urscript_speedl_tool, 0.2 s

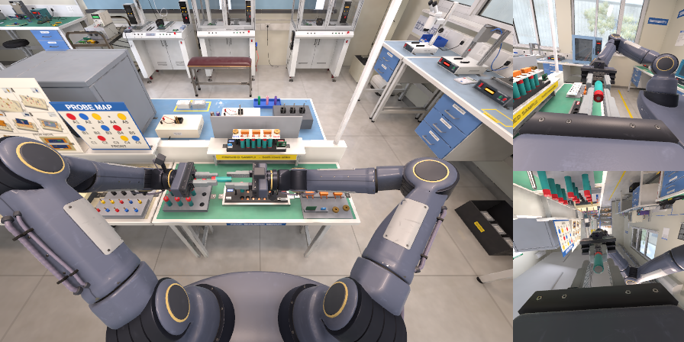R -86 481 366, -100 0 0, 0 0 -100, 32. L -137 479 366, 100 0 0, 0 0 -100, 17. Base. Head 0 50. Camera 696, 0 77 64, 100 0 0

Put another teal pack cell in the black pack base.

speedl(in_tool([0.000, -0.001, 0.002, 0.00, 0.00, 0.00]), a=5) # right
rq_move(254) # right
speedl(in_tool([0.000, 0.000, 0.000, 0.00, 0.00, 0.00]), a=5) # left
rq_move(255) # left
set_base([0.000, 0.000, 0.00])
set_head([0.00, 0.00])
